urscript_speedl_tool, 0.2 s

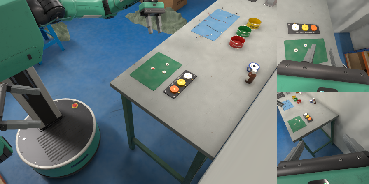R -299 454 324, 83 49 26, 32 -4 -95, 110. L 61 546 807, 14 70 -70, -85 -28 -45, 40. Camera 1579, -2 78 63, 100 3 0

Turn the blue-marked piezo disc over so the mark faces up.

speedl(in_tool([0.000, 0.000, 0.000, 0.00, 0.00, 0.00]), a=5) # right
rq_move(0) # right
speedl(in_tool([-0.060, -0.090, 0.176, 0.50, -0.36, -0.24]), a=5) # left
rq_move(162) # left
